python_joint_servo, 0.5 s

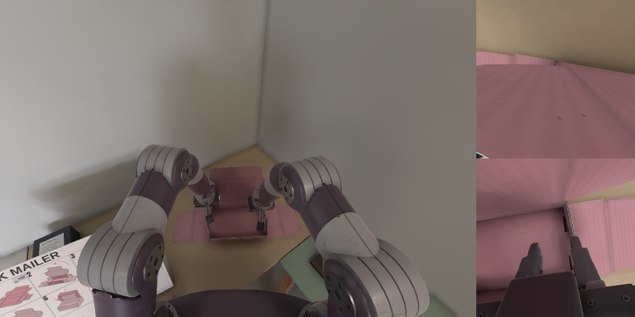R joints -18 15 55 84 -52 9 63, 475 -83 101, 36 -1 -93, 8 -100 4, 40. L joints -10 30 37 90 -26 8 39, 493 125 85, 28 2 -96, 6 -100 0, 0. Torso joints 742. Base. Camera 23 0 823, 72 0 -69, 1 -100 0
right.servo_j([-0.312, 0.268, 0.959, 1.471, -0.911, 0.150, 1.104])
right.gripper.move(0.040)
left.servo_j([-0.178, 0.517, 0.645, 1.573, -0.456, 0.146, 0.681])
left.gripper.move(0.000)
torso.move(0.742)
base.move(0.000, 0.000, 0.000)

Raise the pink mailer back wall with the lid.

right.servo_j([-0.219, -0.033, 1.637, 1.043, -1.486, 0.085, 1.597])
left.servo_j([-0.176, 0.544, 0.610, 1.595, -0.468, 0.142, 0.692])
torso.move(0.739)
